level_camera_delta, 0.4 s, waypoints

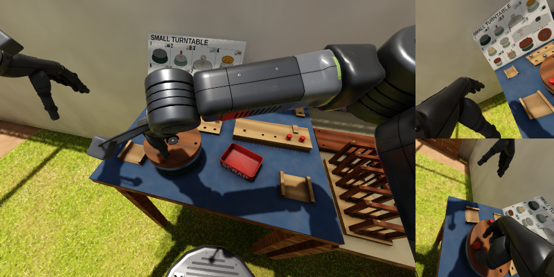R -131 322 239, 0 100 0, -68 0 74, 19, tips 15 23 124, 15 71 125, 6 44 74, -10 41 66, -22 39 59. L -375 243 346, 0 100 0, -10 0 -100, 96, tips 15 12 123, 21 -106 124, 4 -106 125, -13 -107 122, -28 -104 102. Base. Head 6 40. Camera 464, -1 76 65, 100 1 0

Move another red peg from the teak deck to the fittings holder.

R498519500500500500499t500500500i500499500m500500500r500500500l500500500 L500500500 B500500500
